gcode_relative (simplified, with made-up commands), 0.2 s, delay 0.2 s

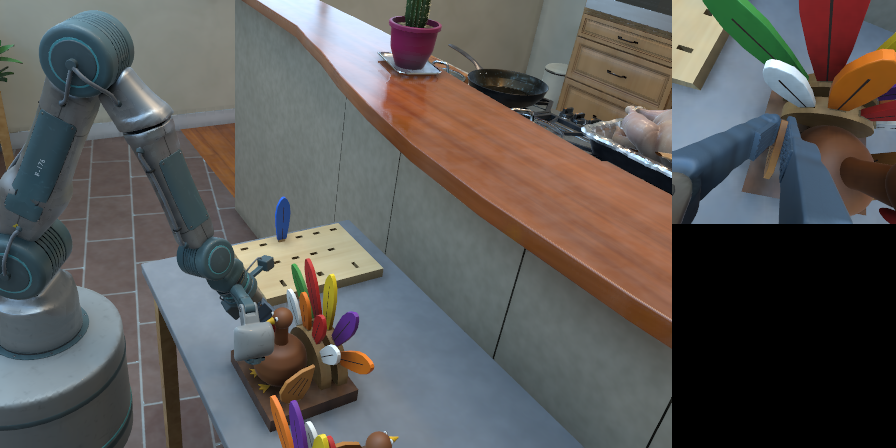R 280 -380 89, 47 -33 -82, -55 -83 2, 7. Base. Camera -542 -868 912, 78 36 -52, 47 -88 9

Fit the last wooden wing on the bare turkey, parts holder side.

G91 G1 X0.0 Y0.0 Z0.0 A0.0 B0.0 C0.0 S17.7
